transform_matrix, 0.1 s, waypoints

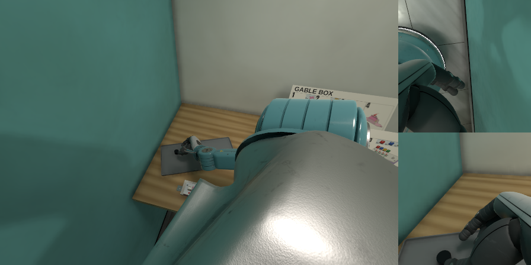R 400 -431 51, 68 20 -71, 29 -96 0, 19, tips 15 23 124, 15 70 125, 7 44 75. L 220 240 -21, 80 -56 -24, 21 -12 97, 96, tips 15 12 123, 21 -106 124, 4 -106 125. Base. Head -58 48. Camera 77 -67 695, 36 -57 -74, -85 -53 0
right matrix: 0.676 0.291 0.677 0.400 0.208 -0.957 0.204 -0.431 0.707 0.003 -0.707 0.051; gripper: 0.019; thumb: 0.015 0.023 0.124; index: 0.015 0.070 0.125; middle: 0.007 0.044 0.075
left matrix: 0.568 0.208 0.796 0.220 0.823 -0.115 -0.557 0.240 -0.024 0.971 -0.236 -0.021; gripper: 0.096; thumb: 0.015 0.012 0.123; index: 0.021 -0.106 0.124; middle: 0.004 -0.106 0.125
base: 0.000 0.000 0.000
head: -1.012 0.836

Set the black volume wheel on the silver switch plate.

right matrix: 0.675 0.298 0.675 0.417 0.215 -0.955 0.206 -0.425 0.706 0.006 -0.708 0.040; gripper: 0.018; middle: 0.007 0.044 0.074
left matrix: 0.568 0.204 0.797 0.221 0.823 -0.116 -0.557 0.240 -0.022 0.972 -0.234 -0.021
head: -1.009 0.836
